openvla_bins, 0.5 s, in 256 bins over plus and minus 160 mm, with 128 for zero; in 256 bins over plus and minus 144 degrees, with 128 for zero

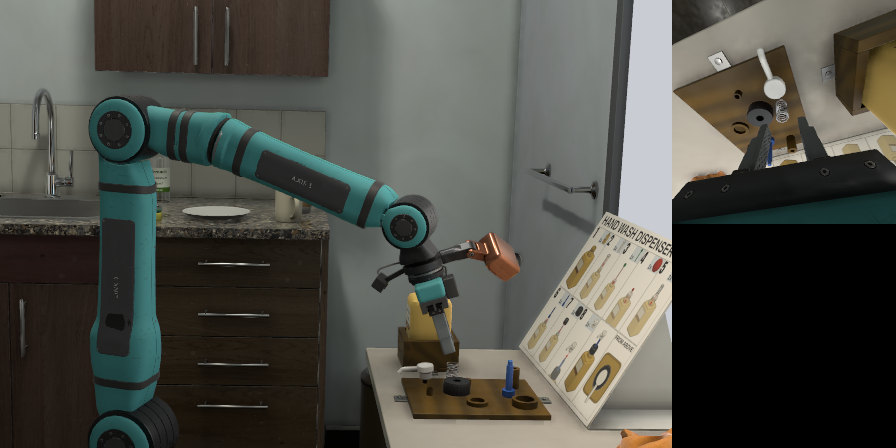R 194 208 1704, 30 94 13, 7 -15 99, 38. Camera 549, 3 -99 -16

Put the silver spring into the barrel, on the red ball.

133 148 129 128 128 128 89
